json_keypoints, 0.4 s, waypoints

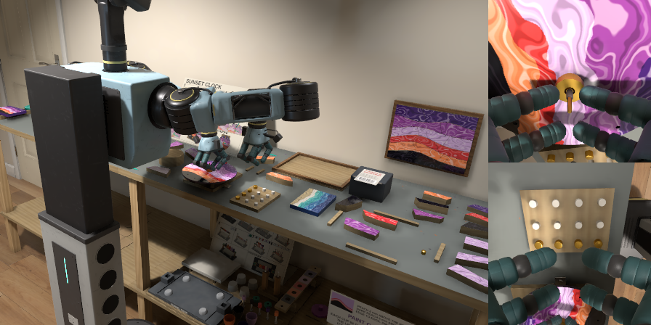R 395 -238 126, 0 0 -100, -100 0 0, 19, tips 19 -18 110, 19 17 109, -19 17 109, -19 -17 109. L 412 -48 44, -4 -17 -98, 98 -21 0, 14, tips 19 15 109, 19 -16 109, -19 -11 109, -19 11 109. Base. Camera -676 -919 649, 77 52 -38, 57 -82 4
{"right": {"points": [394.9, -238.2, 246.1, 414.4, -237.8, 126.1, 375.8, -237.7, 126.1], "thumb": [18.6, -17.6, 109.7], "index": [18.6, 17.2, 108.9], "middle": [-18.6, 16.8, 108.6], "ring": [-18.6, -16.6, 108.9]}, "left": {"points": [416.9, -28.0, 161.8, 429.0, -51.9, 43.6, 395.6, -44.7, 43.7], "thumb": [18.6, 14.9, 108.7], "index": [18.6, -15.6, 109.1], "middle": [-18.6, -10.7, 108.9], "ring": [-18.6, 10.8, 109.0]}, "base": [0.0, 0.0, 0.000]}

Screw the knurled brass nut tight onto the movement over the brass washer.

{"right": {"points": [395.2, -238.1, 246.0, 414.6, -237.8, 126.0, 376.1, -237.8, 126.0], "thumb": [18.6, -18.3, 109.6], "index": [18.6, 17.8, 108.8], "middle": [-18.6, 16.7, 108.6], "ring": [-18.6, -16.7, 108.7]}, "left": {"points": [417.0, -27.8, 161.0, 427.0, -51.4, 42.8, 397.6, -45.1, 42.8], "thumb": [18.6, 13.5, 107.7], "index": [18.6, -11.9, 106.7], "middle": [-18.6, -4.9, 106.5], "ring": [-18.6, 5.0, 106.6]}, "base": [0.0, -0.1, 0.000]}
